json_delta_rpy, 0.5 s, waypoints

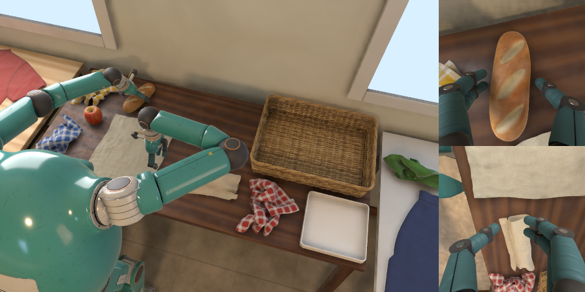R 348 -175 898, 0 0 -100, 100 1 0, 40, tips 0 -30 146, 12 28 147, -12 28 147. L 707 74 790, 45 -13 -88, -29 -96 0, 81, tips 0 49 146, 12 -49 147, -12 -49 146. Base. Camera -326 -588 2050, 56 15 -81, 28 -96 2

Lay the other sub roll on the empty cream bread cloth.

{"right": {"position": {"x": -0.4, "y": 0.7, "z": -0.6}, "rotation": {"roll": 0.0, "pitch": -0.1, "yaw": -0.1}, "thumb": {"thumb_x": 0.0, "thumb_y": -0.1, "thumb_z": 0.0}, "index": {"index_x": 0.0, "index_y": 0.1, "index_z": -0.1}, "middle": {"middle_x": 0.0, "middle_y": 0.1, "middle_z": -0.1}}, "left": {"position": {"x": 0.1, "y": -0.5, "z": 0.0}, "grip": 0.55, "thumb": {"thumb_x": 0.0, "thumb_y": -3.2, "thumb_z": 0.0}, "index": {"index_x": 0.0, "index_y": 9.2, "index_z": 0.0}, "middle": {"middle_x": 0.0, "middle_y": 9.3, "middle_z": 0.0}}, "base": {"forward": 0.0, "left": -0.1, "turn_left": 0.0}}
